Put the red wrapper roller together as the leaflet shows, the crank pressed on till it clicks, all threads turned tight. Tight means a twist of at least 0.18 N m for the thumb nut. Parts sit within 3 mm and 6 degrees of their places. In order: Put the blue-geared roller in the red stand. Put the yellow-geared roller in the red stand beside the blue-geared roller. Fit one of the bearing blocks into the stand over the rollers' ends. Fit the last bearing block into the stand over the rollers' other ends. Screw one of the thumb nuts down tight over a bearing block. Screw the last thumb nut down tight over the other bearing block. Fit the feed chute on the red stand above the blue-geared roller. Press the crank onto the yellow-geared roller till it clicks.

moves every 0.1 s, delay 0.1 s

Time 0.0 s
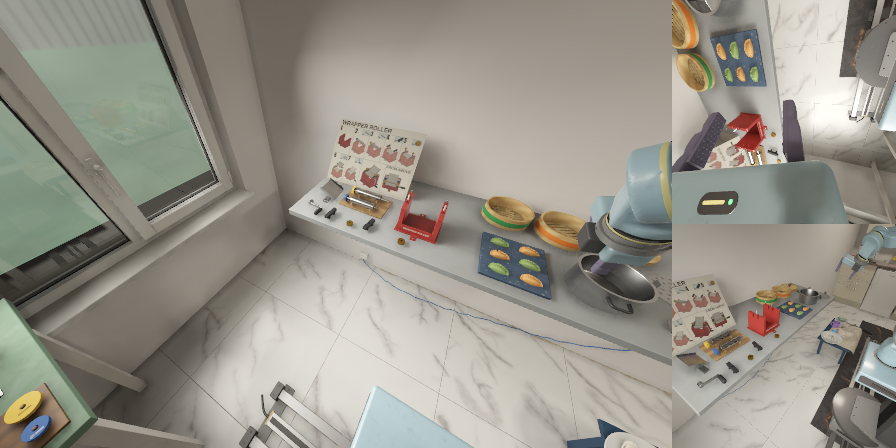C542 R610577310538591514465528411072e554518230

hold
B500502500
B500509500
B500518500
B500528500
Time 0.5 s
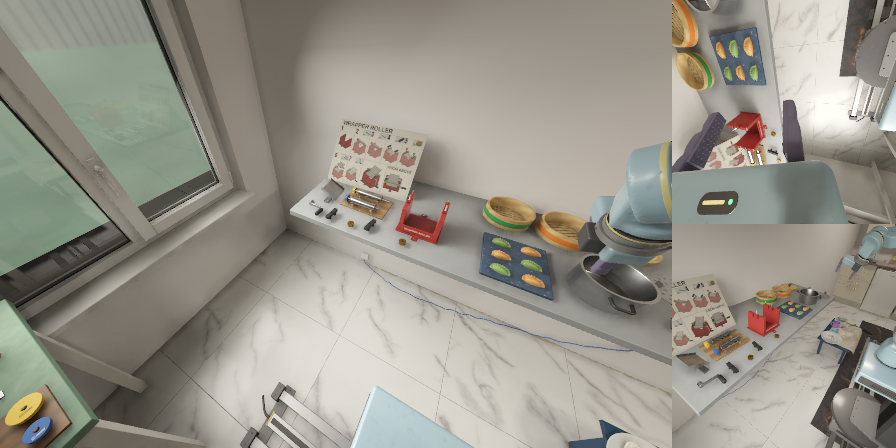C542 R610577310538591514465528411072e554518231

B500536500
B500543500
B500550501
B500556501
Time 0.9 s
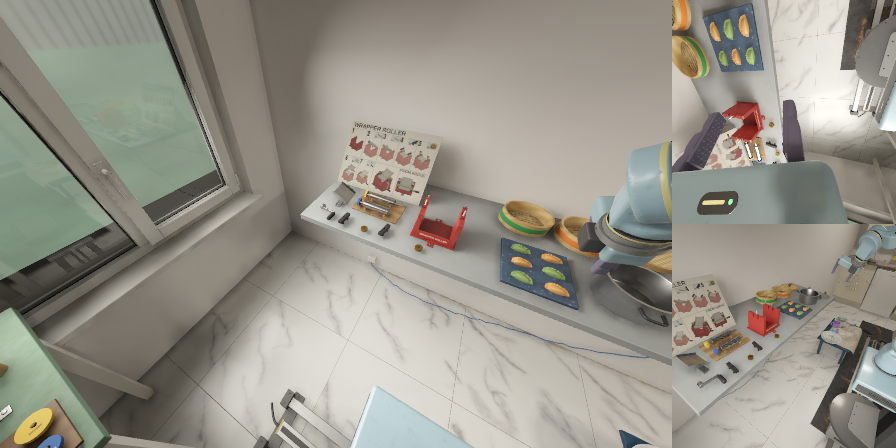C542 R610577310538591514465528411072e554518231

B500561500
B500563500
B500564501
B500565501
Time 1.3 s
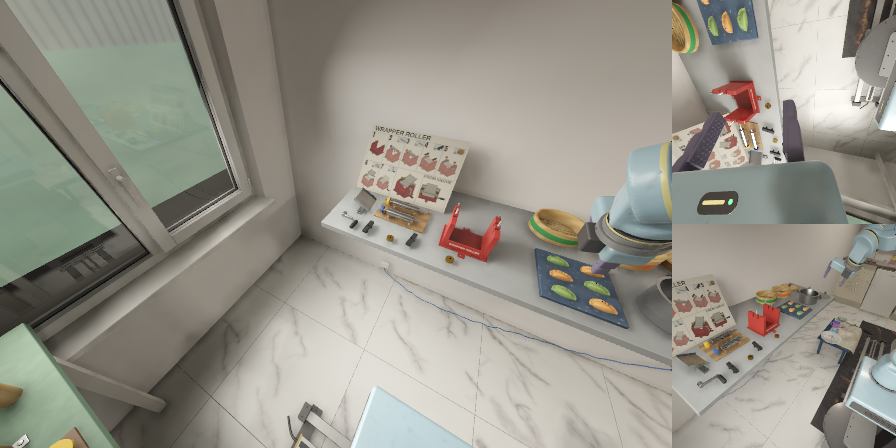C542 R610577310538591514465528411072e554518230

B500565500
B500564500
B500560500
B500557500
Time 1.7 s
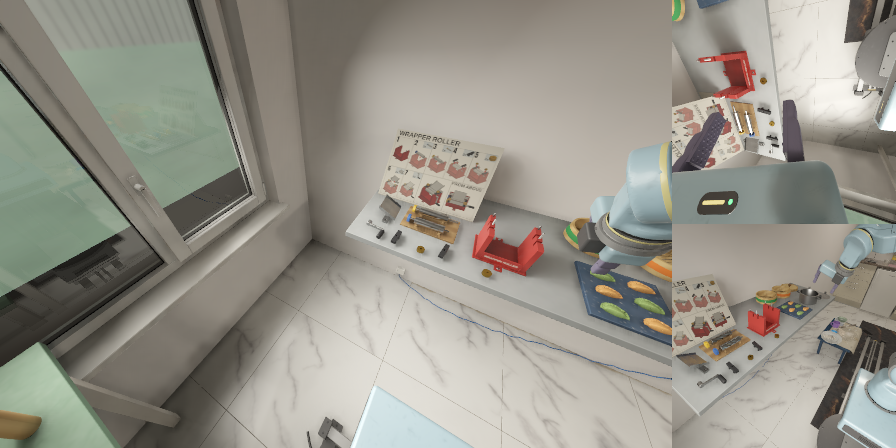C542 R610577310538591514465528411072e557518229

B500551501
B500545501
B500538500
B500530500
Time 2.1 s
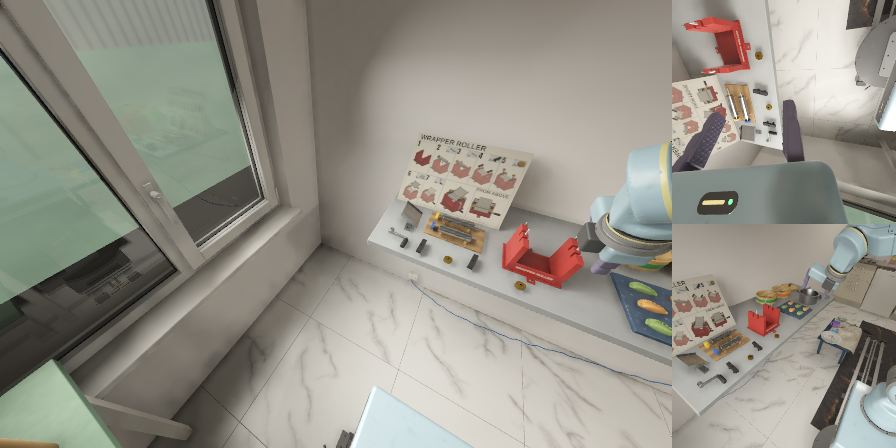C542 R610577310538591514465528411072e556518229

B500521500
B500512500
hold
hold
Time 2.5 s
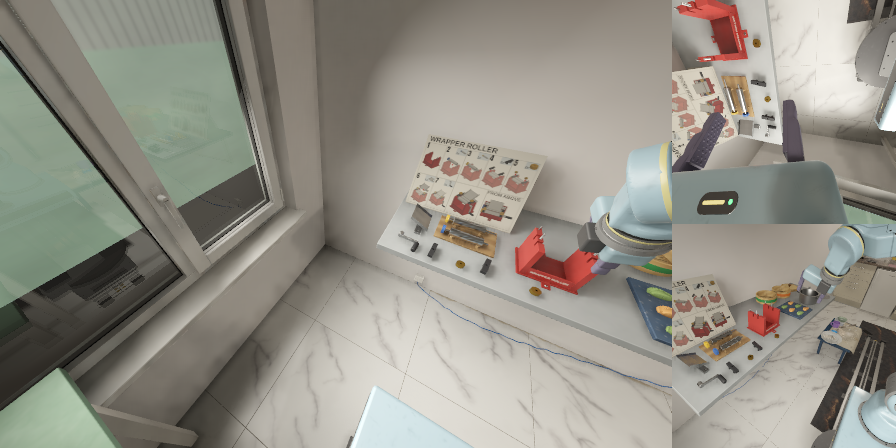C542 R610577310538591514465528411072e555518230

hold
hold
hold
hold
R500505509504508502500
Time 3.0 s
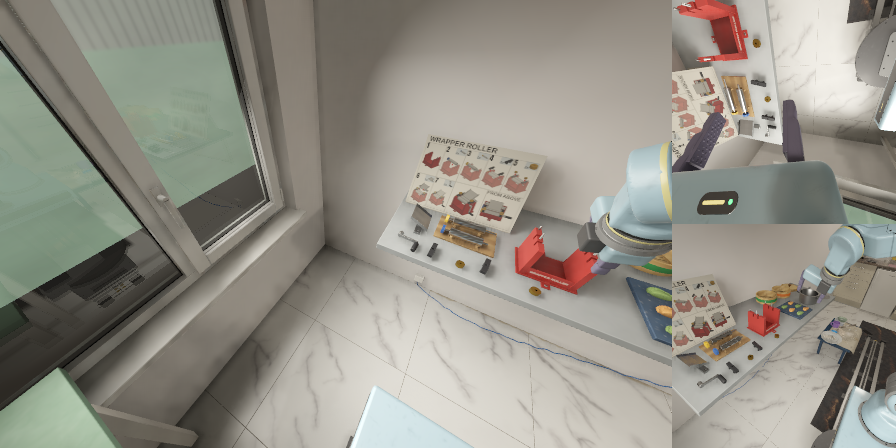C542 R610577310538591514465528411072e554518230

R501511518508516504496
R502517529512525505500
R501520535515531507500
R501523539516535508497
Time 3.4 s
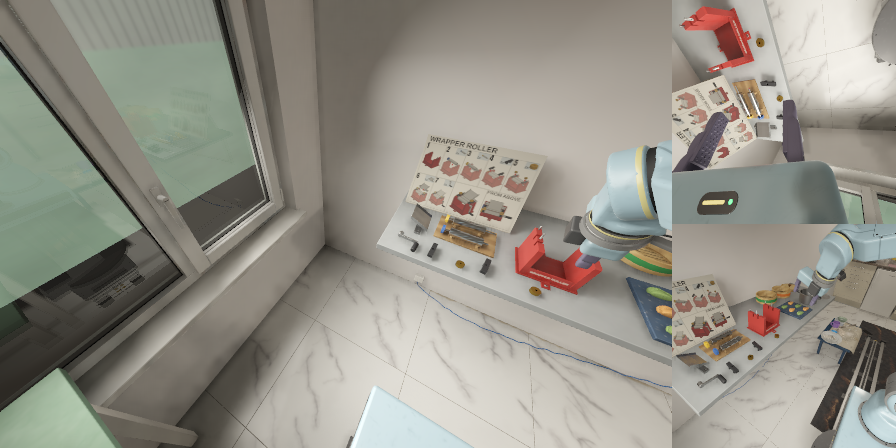C542 R610580315537592515449533421069e557518237

R502524539517536508500
R502523539517536509497
R502523540517536510500
R502524541516537510497
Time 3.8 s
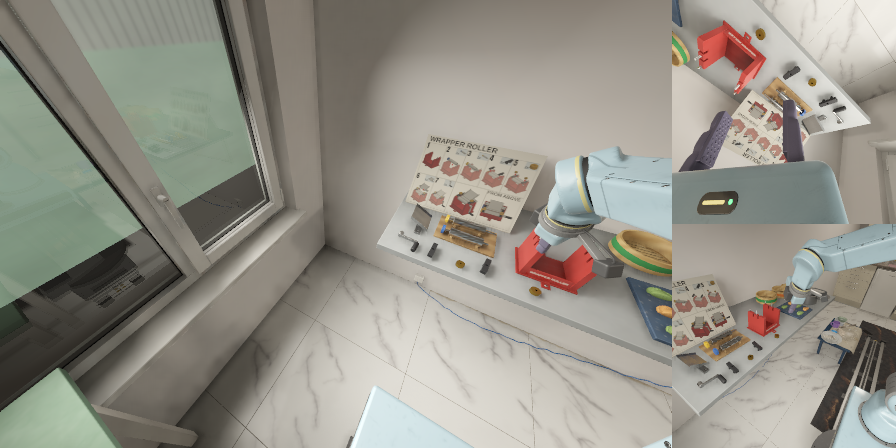C542 R611591332534592519413539468063e565520252

R502525542516538511500
R502526544517540512500
R502527546518542513497
R502528547518543514500
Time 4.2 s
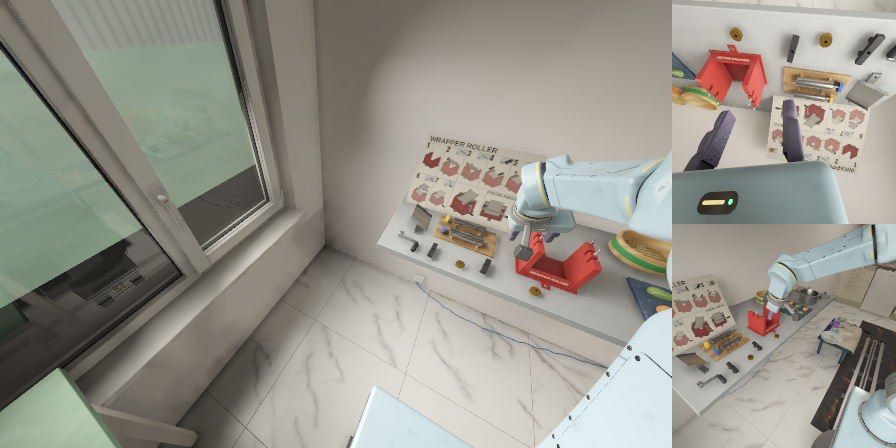C542 R612603353530593523409520538059e571526270

R502528548517545515497
R502528549517545515500
R502528549517545516497
R502528548516544517500
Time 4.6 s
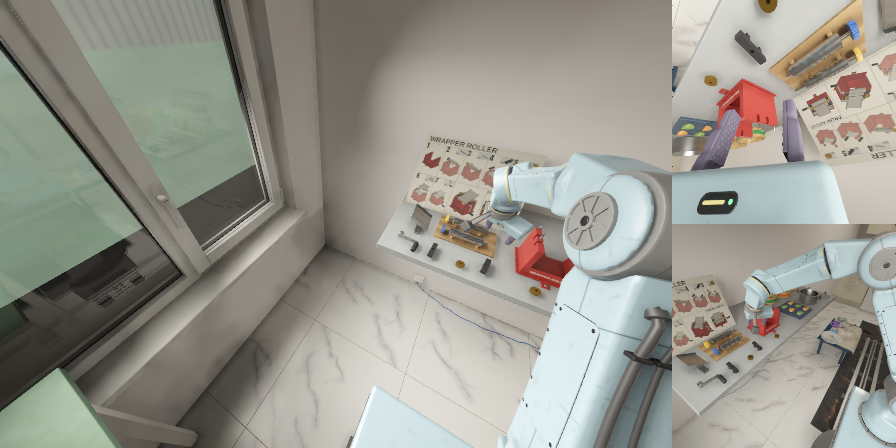C542 R612616375526592528454487588053e573536290

R503529548515543517497
R502529547515542517500
R503526540512535515500
R503522528508523510500
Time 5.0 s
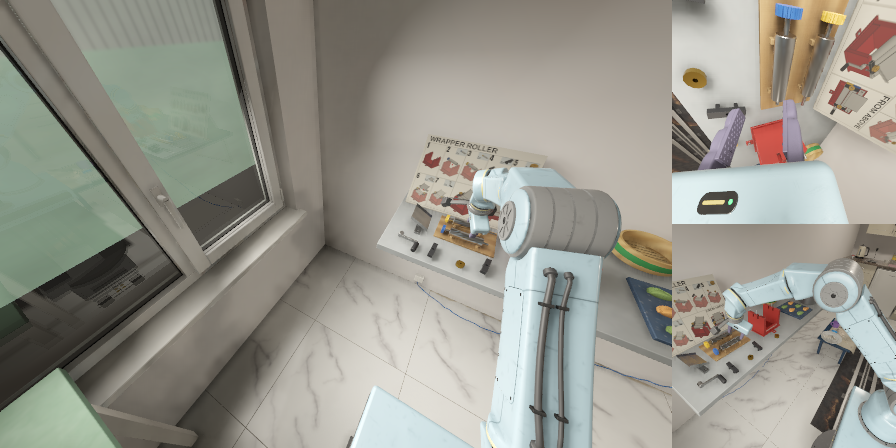C542 R613629396522592533523462590047e572553309

R503518517505513505500
R503511508502505502500
R502506503
R501502501
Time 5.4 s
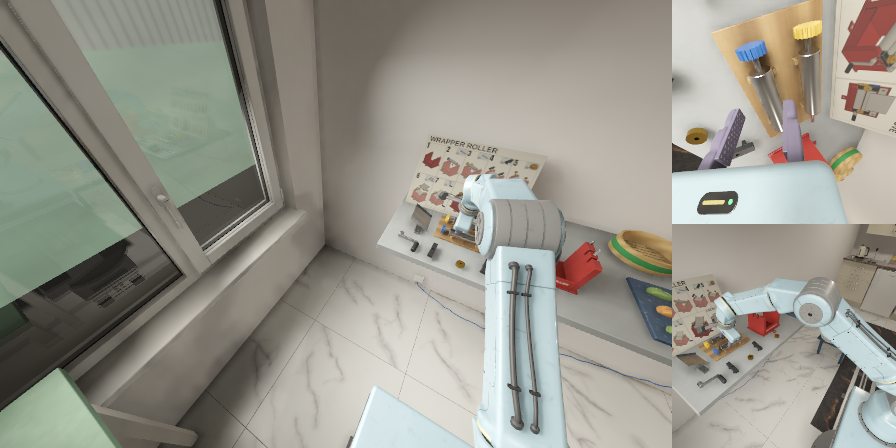C542 R614637405521591534547460578047e573563317

R500501500
hold
hold
hold
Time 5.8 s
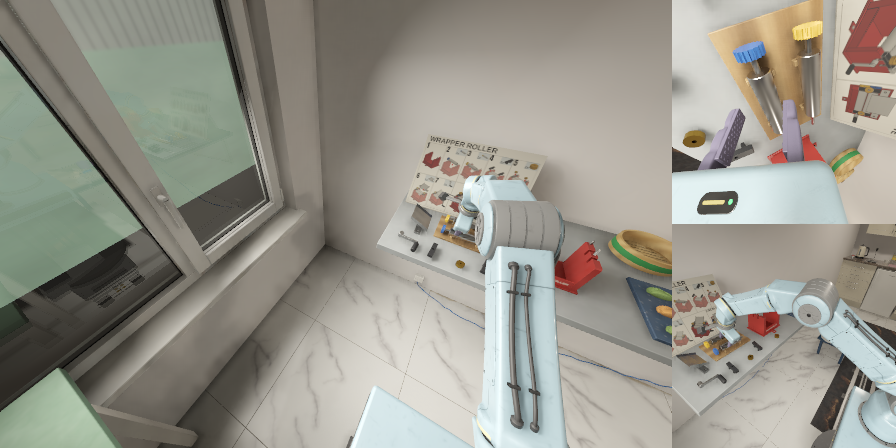C542 R614638405521591535547460578047e573563317

R504503498500500500497
R509507495500500500496
R514512492
R516515492500499500500
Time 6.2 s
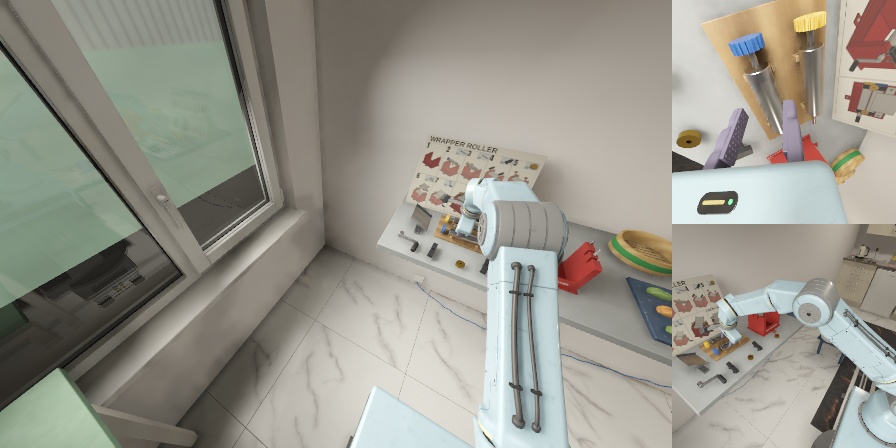C542 R616639404521592535547460578043e574563317

R513517497
R508518502500500500494
R504516503
R502512501
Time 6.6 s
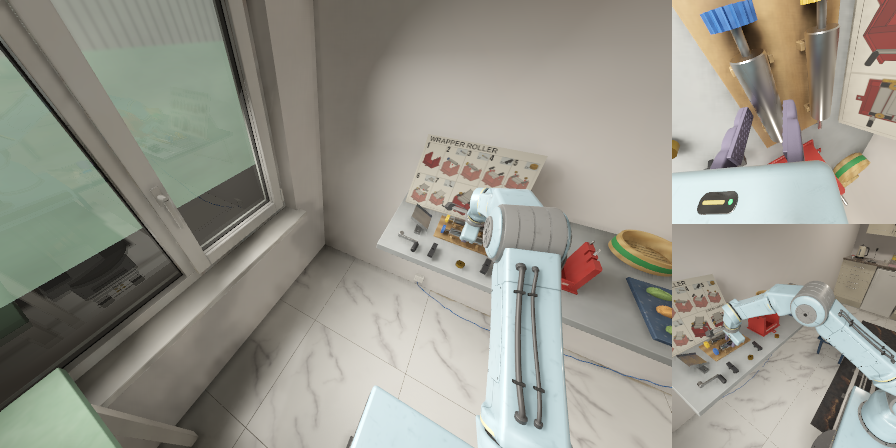C542 R621646403520592535547460579037e579566318

R500507500
R499503500
hold
R500501500500500500497
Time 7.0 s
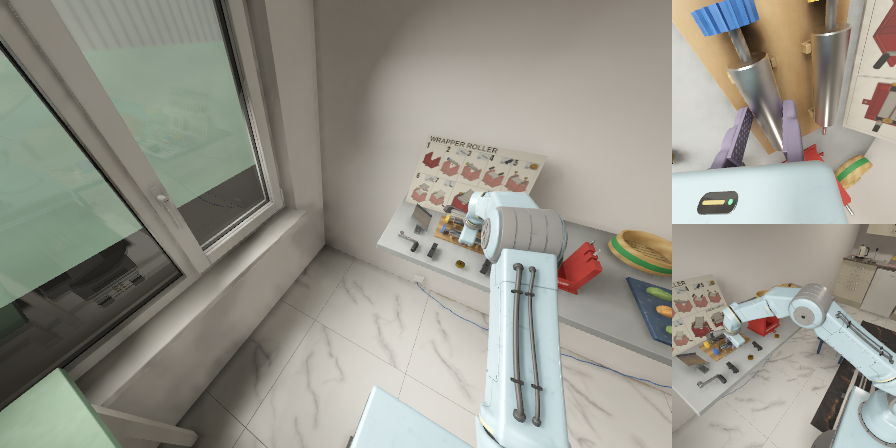C542 R622650403521591535547459579037e579568319

R500501500500500500463
hold
hold
hold
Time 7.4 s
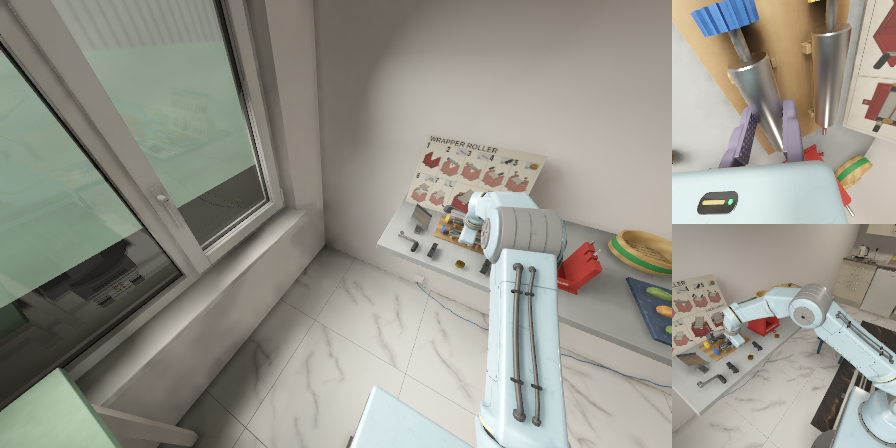C542 R622650403521591535547459579030e579568319

hold
hold
R500495500
R501488499
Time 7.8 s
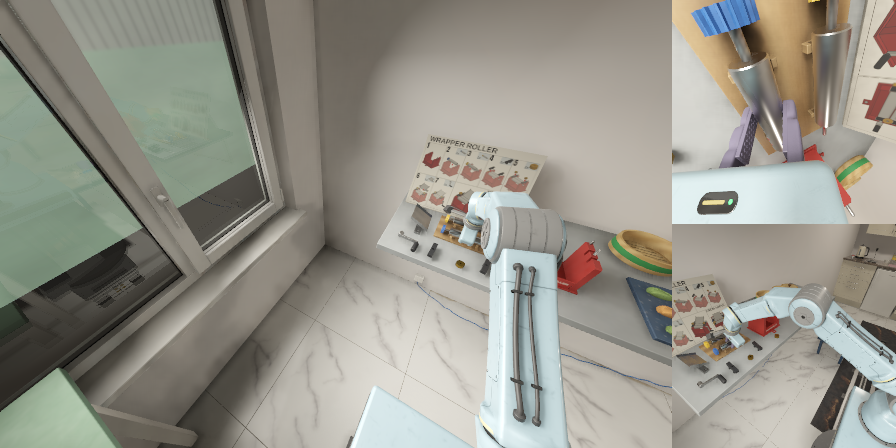C542 R622650403521591535547460579030e579568319

R506475495
R512466490501500500500
R519460483501499499500
R524460479501499499500
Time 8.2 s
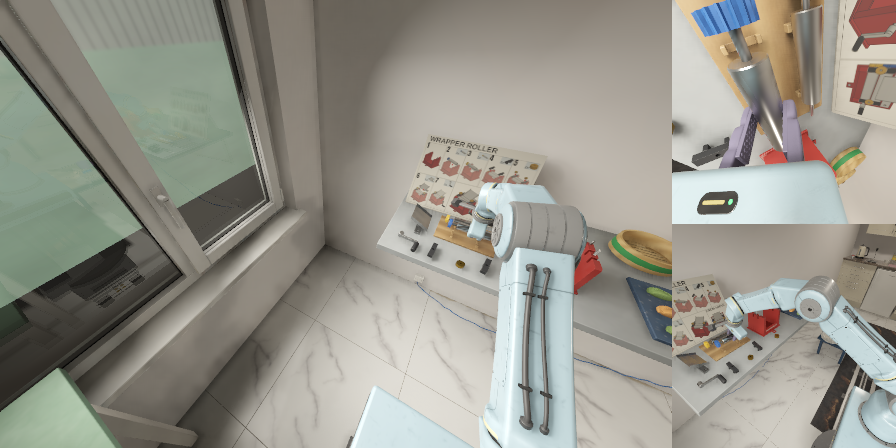C542 R625638400521591536546459578030e580563315

R527459477502500499500
R529460476502500499500
R530463477502500499500
R532468479
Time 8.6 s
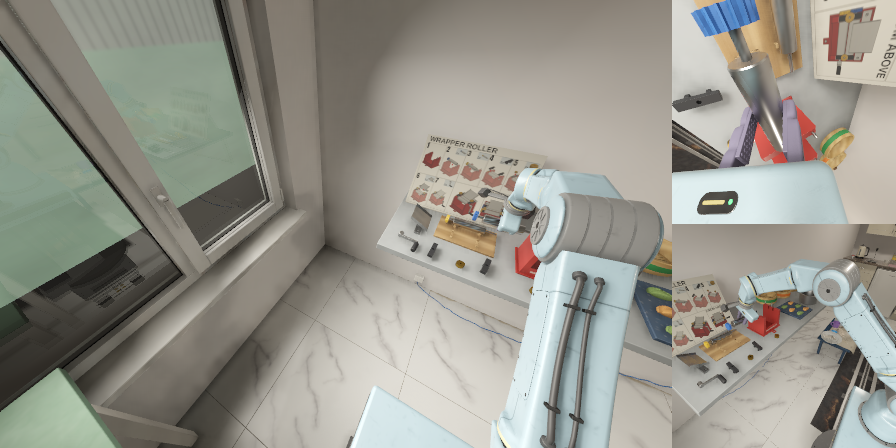C542 R638621390522590538545456578030e585553305

R535475480502499499500
R539482481
R544490482502500499500
R547500485502500499500
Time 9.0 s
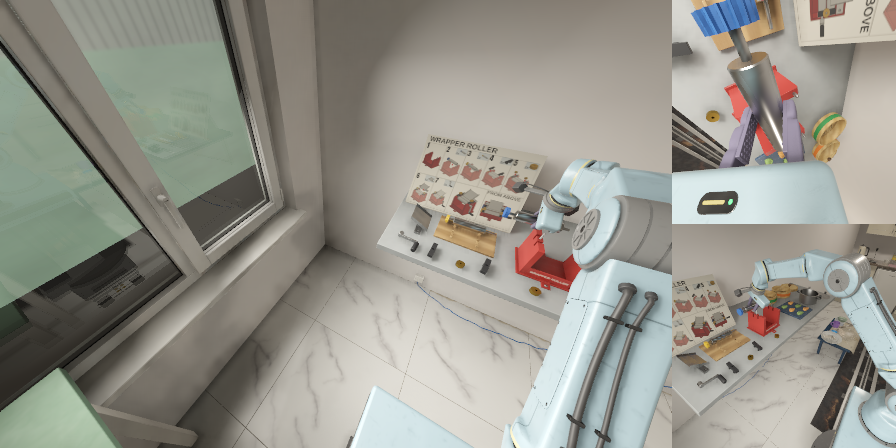C542 R652611383523589540544453577030e593549298

R548507486
R546510488502500499500
R535512491
R522513494501500499500
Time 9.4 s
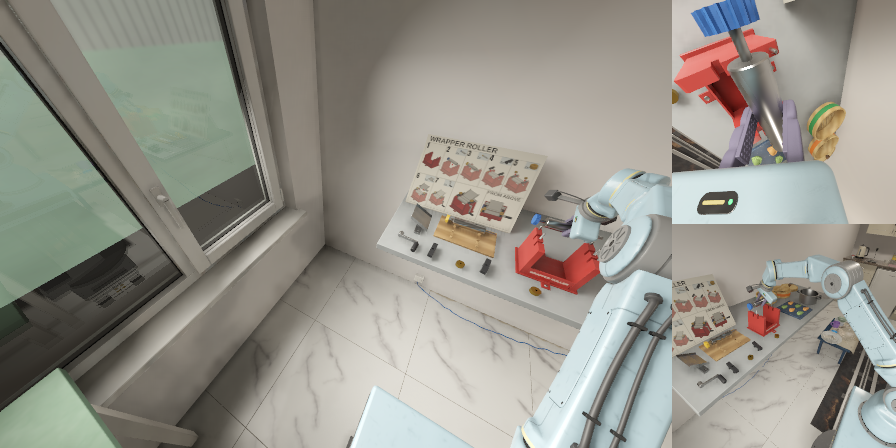C542 R674614376524587543543451576030e605555296

R510511498
R503508499
R499506500
R499504500
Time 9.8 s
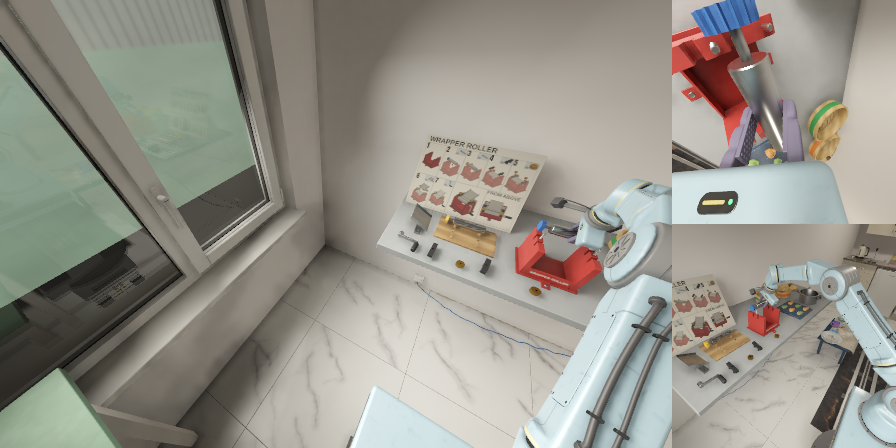C542 R679619375525587544543450575030e610559296

hold
R500500499
hold
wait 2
R500501501500499500500
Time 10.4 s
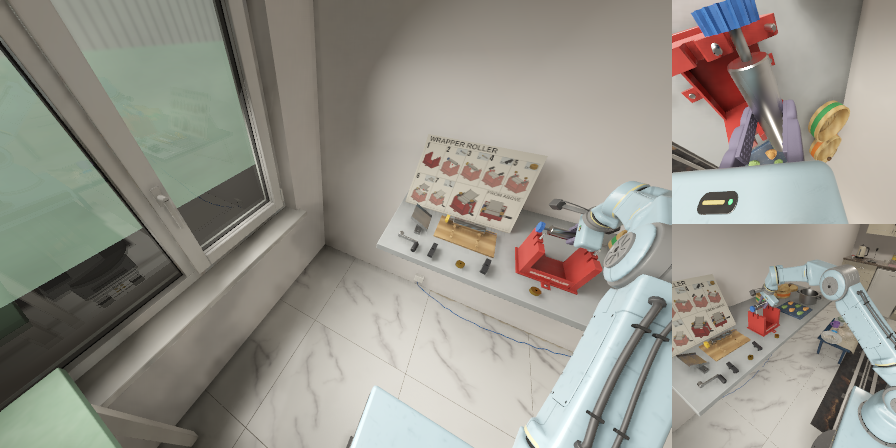C542 R679620375525587544543450575030e610559296

R500503502
R500504501
R500504500
R500505500
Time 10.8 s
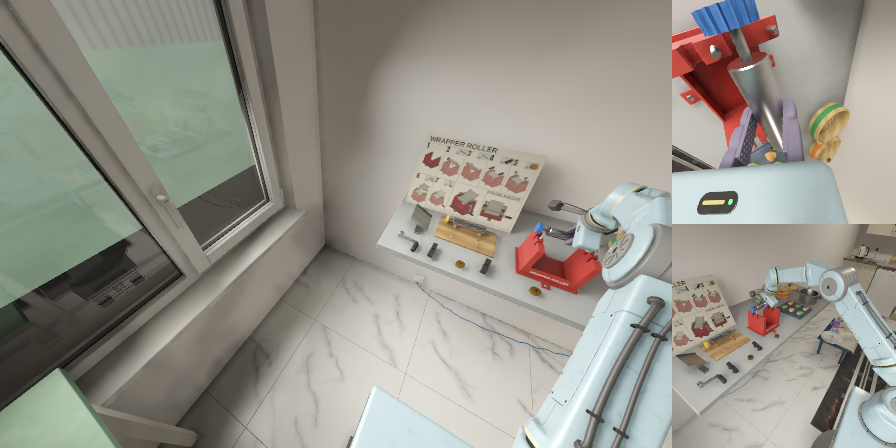C542 R679621376524587544542450576030e610560296

R500505500
R500504500
R500504500
R500505500
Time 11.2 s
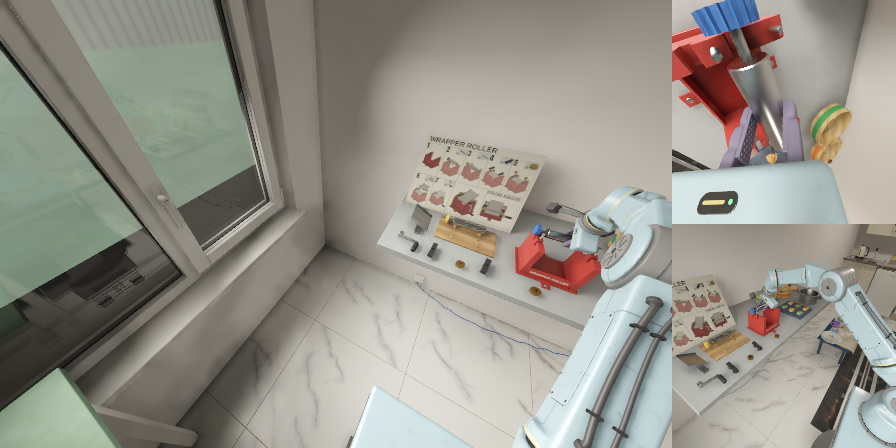C542 R679623376524587544542450576030e611560297

R499505499
R500505499
R500505500
R500505500
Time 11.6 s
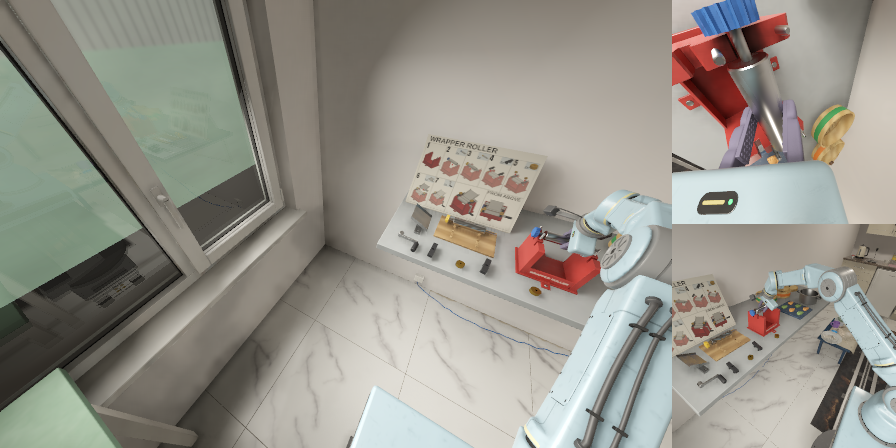C542 R679626376524587544542450576030e611561297

R499505500
R500505500
R500505500
R500505499
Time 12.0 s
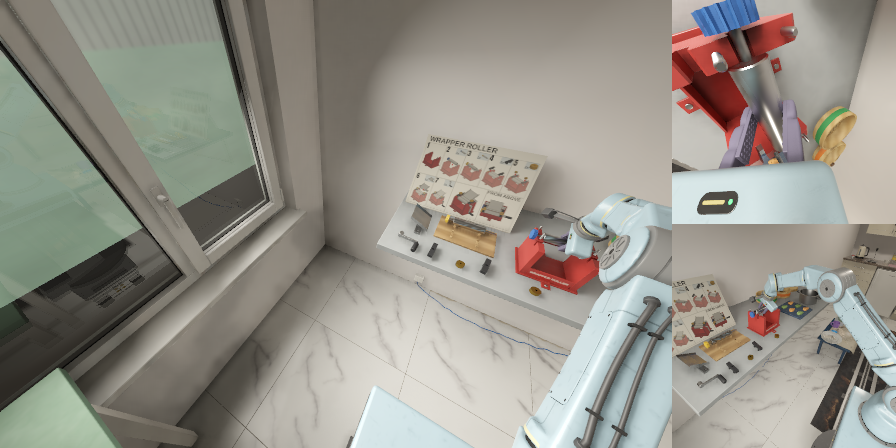C542 R679628376524587544542450576030e611562297

R500505499
R500505500
R499505500499500501500
R499503500
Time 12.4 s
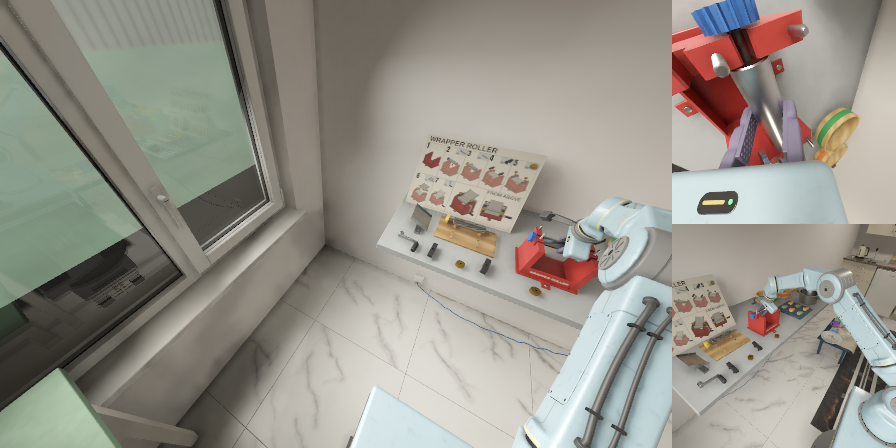C542 R679631376524587544542450576030e612563297

R500501500500500500500
R500499500500500500510
R500497501500500500500
hold
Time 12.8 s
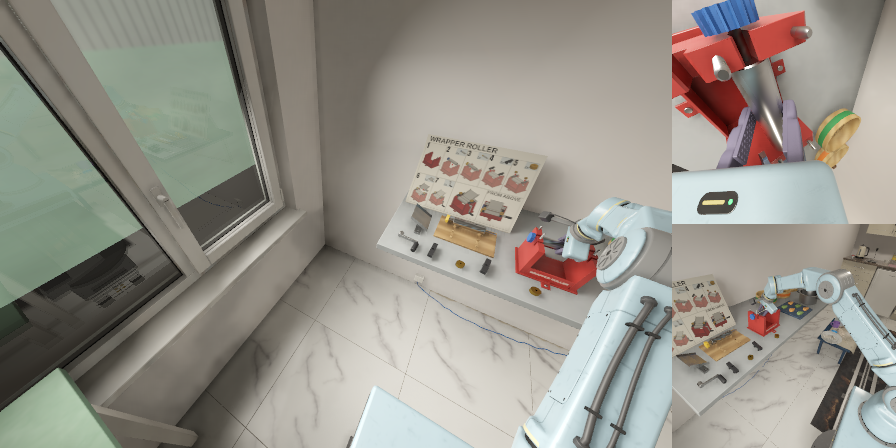C542 R679631376524587543542451576036e612563298

hold
hold
hold
hold
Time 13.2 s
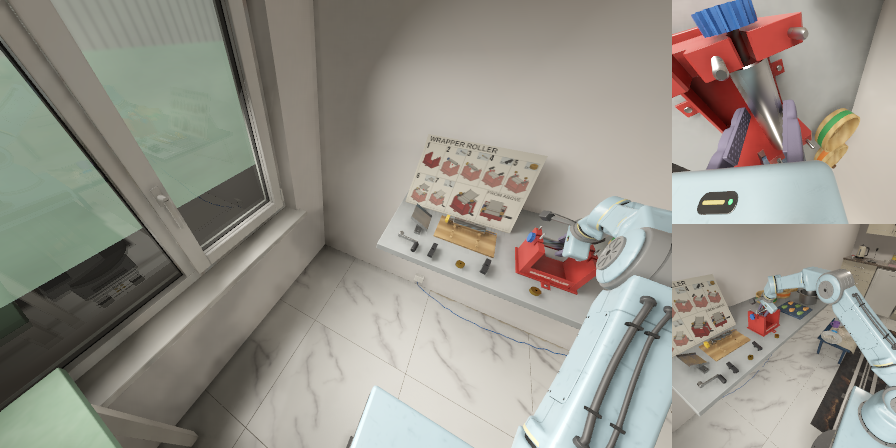C542 R679631376524587543542451576040e612563298

hold
hold
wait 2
R499495498
R497489495
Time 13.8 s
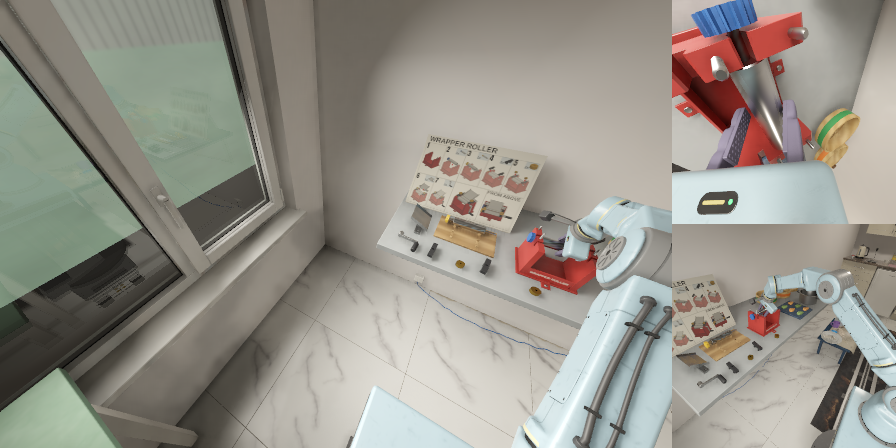C542 R679631376524587543542451576040e612563298

R495481491
R492476488
R487473491
R480475497
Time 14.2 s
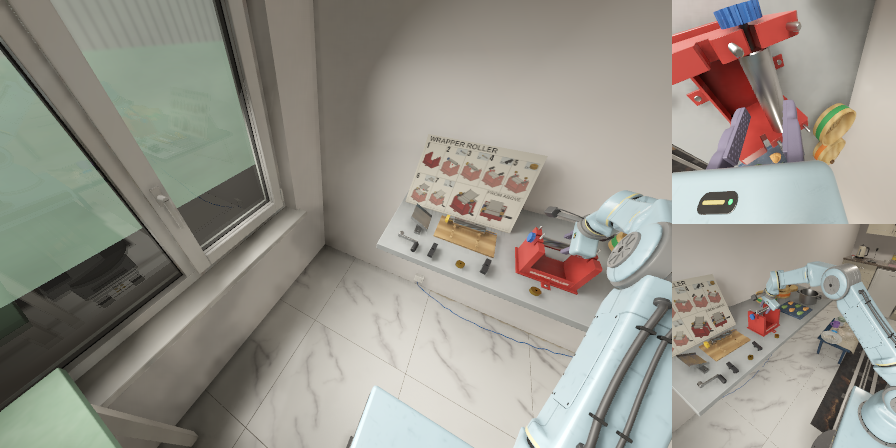C542 R677625373524587543542450576040e609557294

R470480507499500501500e481484498
R464486516498501501503e478489505
R463496527498501501503
R466506534498501501500
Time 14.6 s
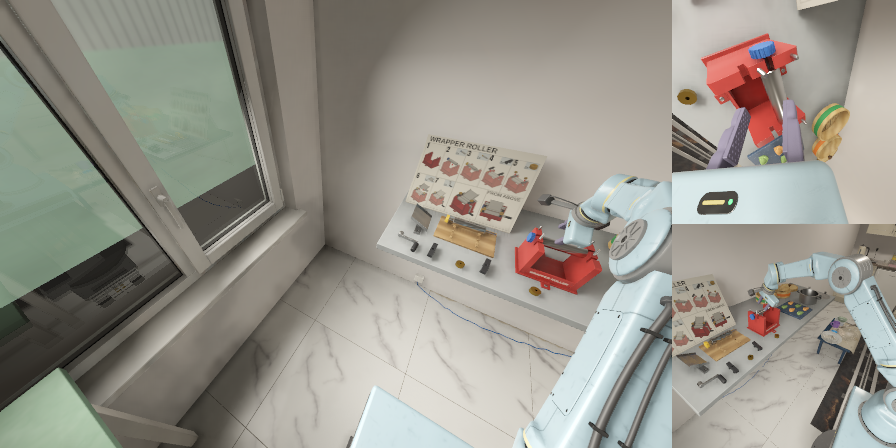C542 R664614375523588542543452577041e600550294

R471516539
R476520539499500501500
R486515527499500501500
R493508514
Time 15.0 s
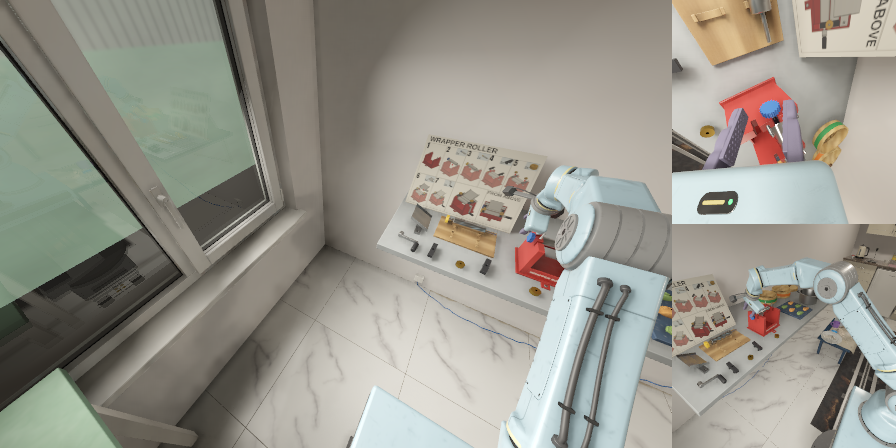C542 R651620391522589540544454577043e594557305

R497502505
hold
R500500500
hold
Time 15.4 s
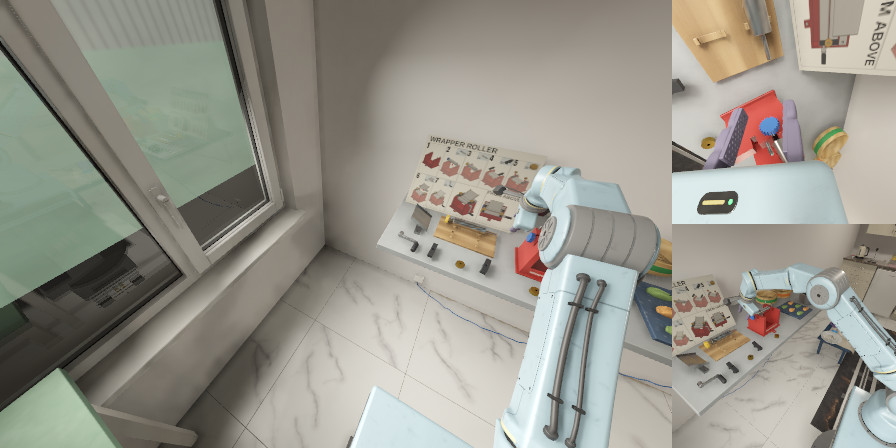C542 R649622394522589539544455578043e593560308

hold
R500496500e500497500
R500489500e500490500
R500482500e500483500
R500477500e500479500
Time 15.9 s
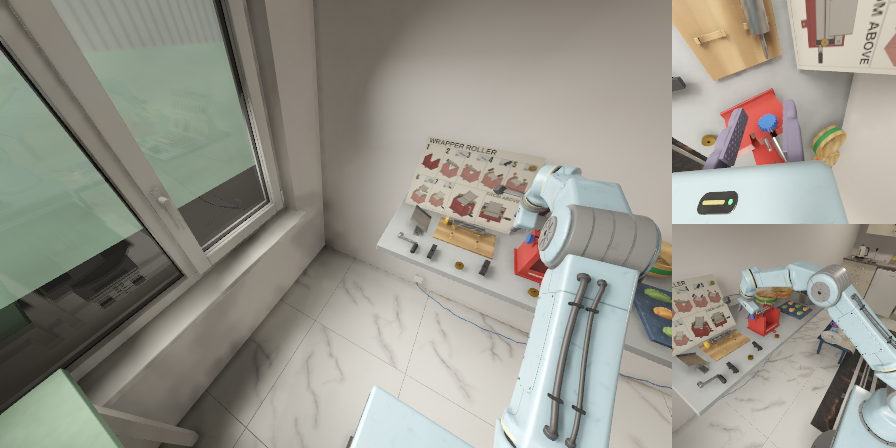C542 R649621394522589539544455577043e593561307

R500475500e500479500
R500478500e500480500
R500480500e500480500
R500481500e500480500
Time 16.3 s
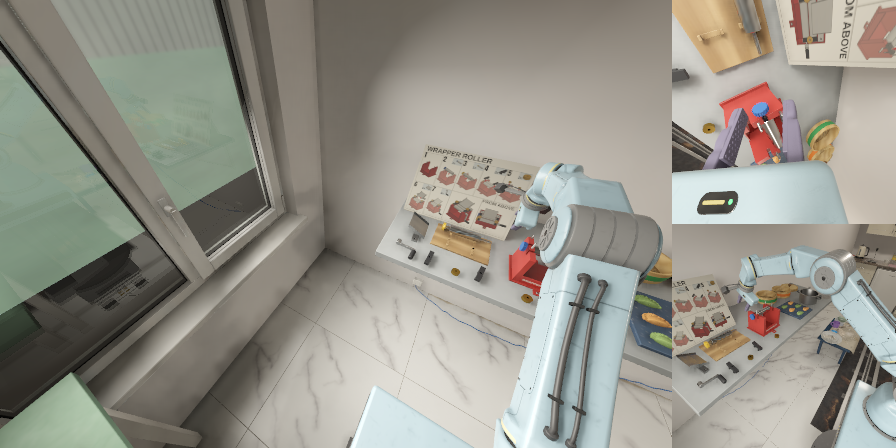C542 R649620394522589540544455577043e593560307

R500480500e500480500
R500480500e500480500
R500481500e500480500
R500480500e500479500
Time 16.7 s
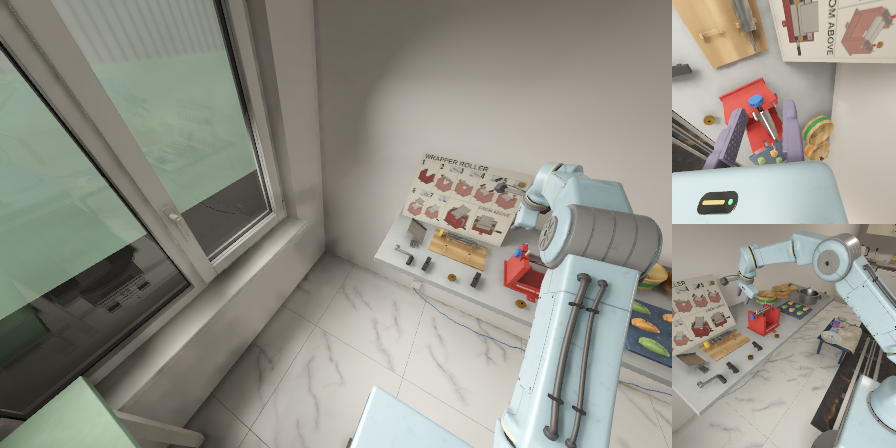C542 R649620394522589539544455578043e593561307

R500481500e500480500
R500484500e501481501
R500492500e501487501
hold
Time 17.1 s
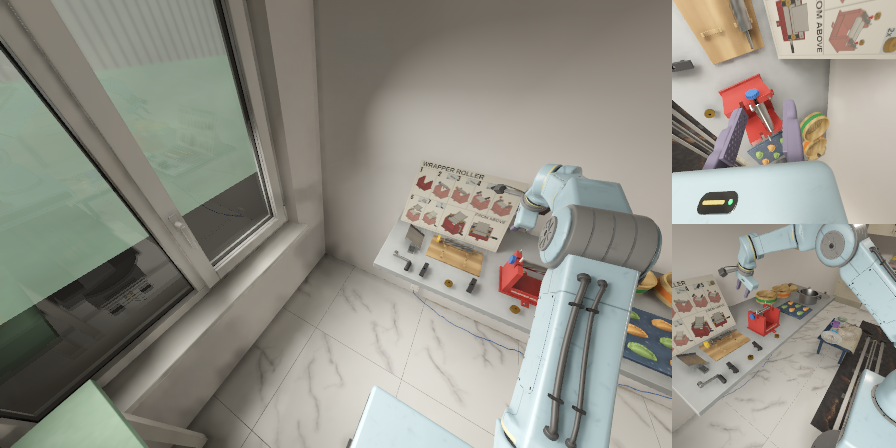C542 R649621394522589539544455578043e593561307

R500500500
hold
hold
hold
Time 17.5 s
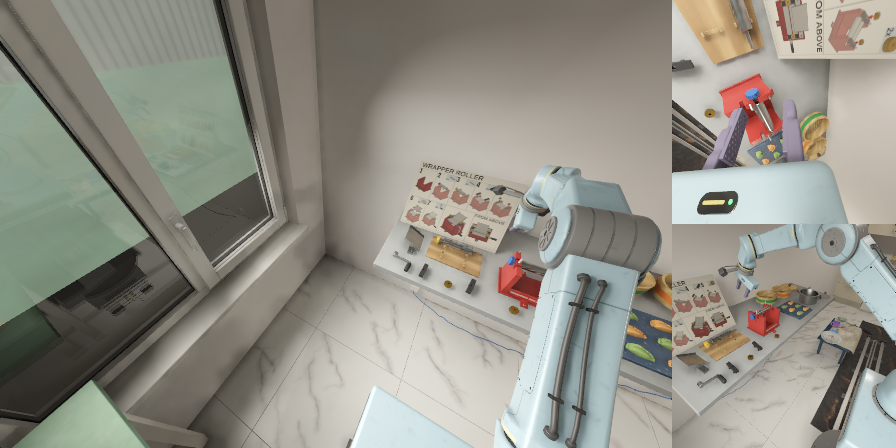C542 R649622394522589539544455578043e594560308

R495507504
R489516509499500500500
R482528516
R477537521499501501500
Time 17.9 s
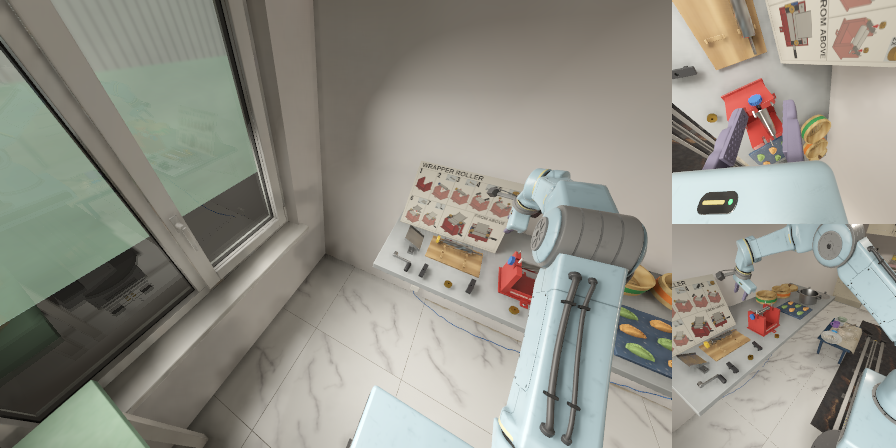C542 R646627397522590539544455578043e592561309

R474541523499501501500
R472542524499500501503
R472542523499500501500
R473542523499501500500
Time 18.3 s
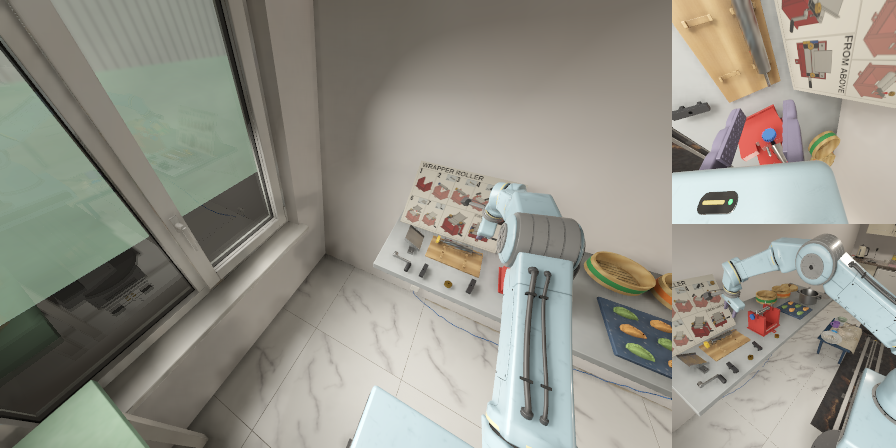C542 R634645407521591537546458578046e588572318

R474542523499501500500
R477539521499500501500
R486532516
R495523511
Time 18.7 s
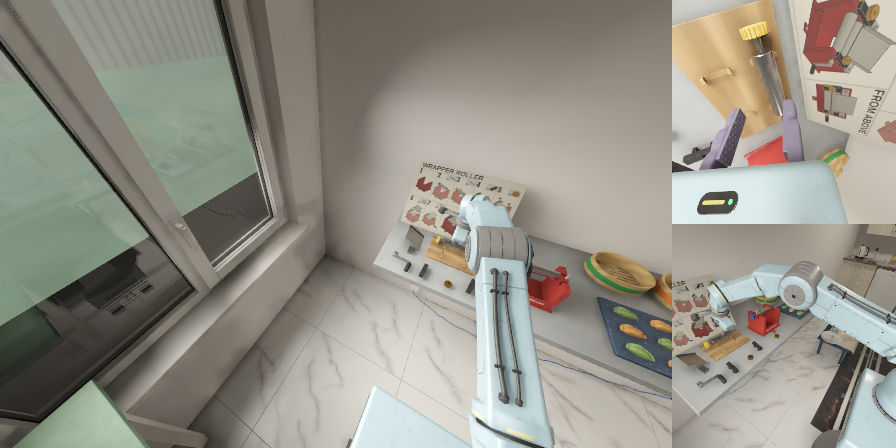C542 R624661415521591535546459579046e582587327

R499514507
R500508504
R501503501
R501501500
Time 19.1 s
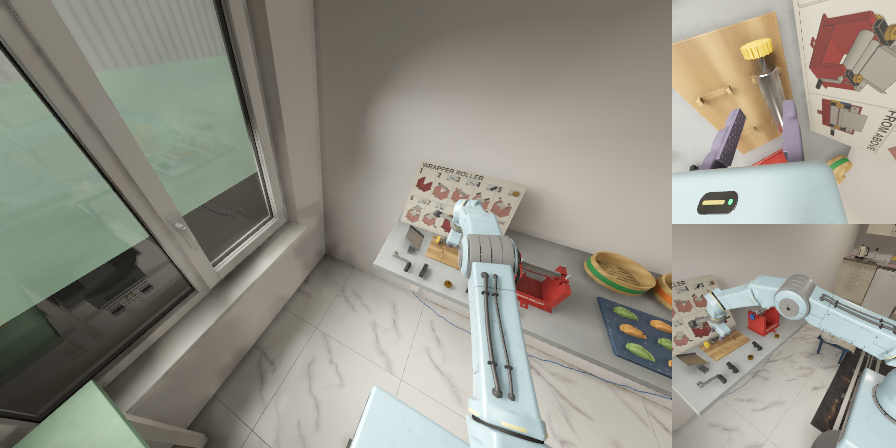C542 R623668419520591535547459579046e582595330

hold
hold
hold
R505503499
R510507498499500500497
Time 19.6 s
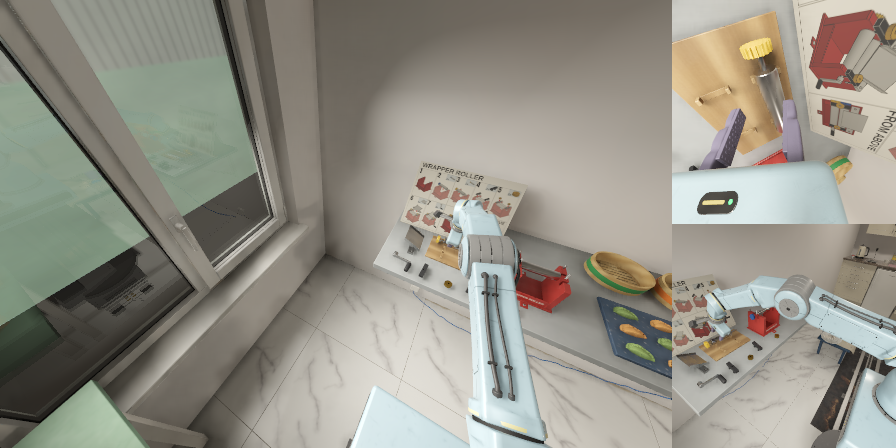C542 R623669419520591535547459579046e582596330

R516511497
R517514497
R513516500
R509517503501500500493
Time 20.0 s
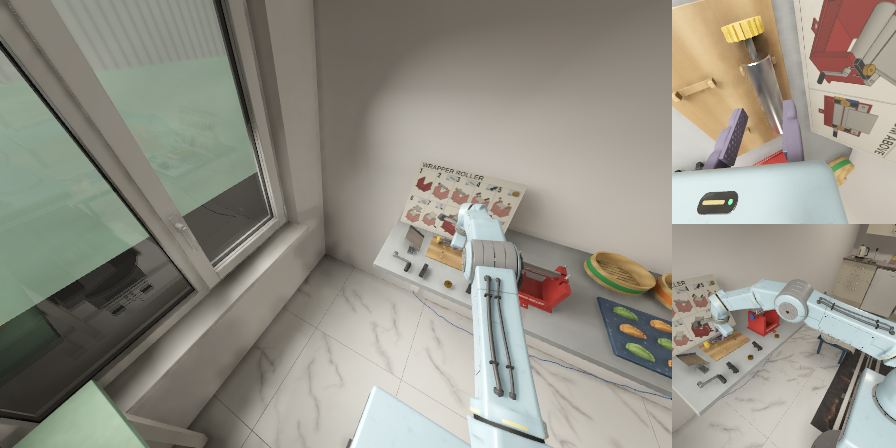C542 R629673418520592535547460579043e587601330

R504516503
R501512502
R500507501
R500503500
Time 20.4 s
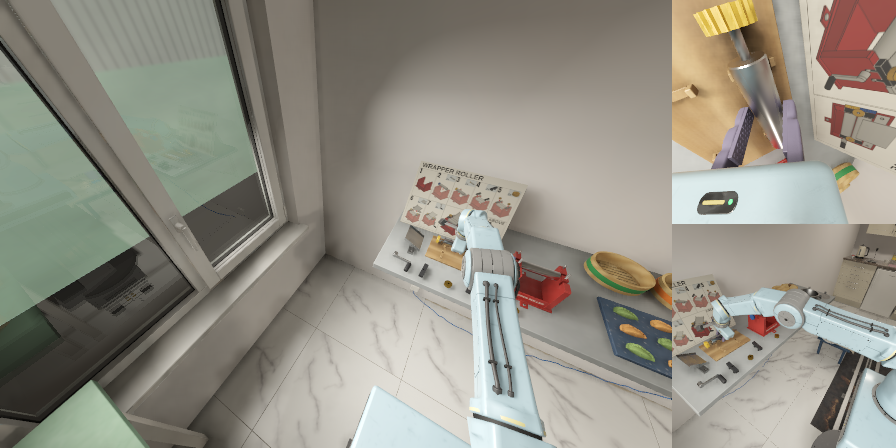C542 R631680419520591535547459579036e589608330

hold
hold
R500500500500500500464
hold
